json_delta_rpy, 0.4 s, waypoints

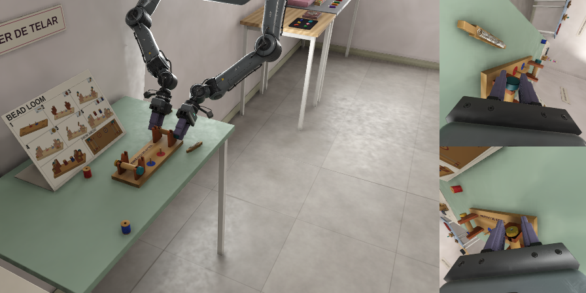R 598 -52 57, 61 1 -79, -79 -2 -61, 36. L 598 66 58, 87 2 -50, 50 1 87, 29. Base. Camera 1778 798 952, -75 -35 -57, -43 90 1

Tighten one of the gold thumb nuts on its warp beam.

{"right": {"position": {"x": 0.9, "y": 0.4, "z": 1.4}, "rotation": {"roll": 0.5, "pitch": -7.1, "yaw": 0.0}, "grip": 0.21}, "left": {"position": {"x": 0.4, "y": 0.1, "z": 0.0}, "rotation": {"roll": 0.2, "pitch": 0.0, "yaw": 0.0}, "grip": 0.21}, "base": {"forward": -0.1, "left": 0.1, "turn_left": 0.0}}
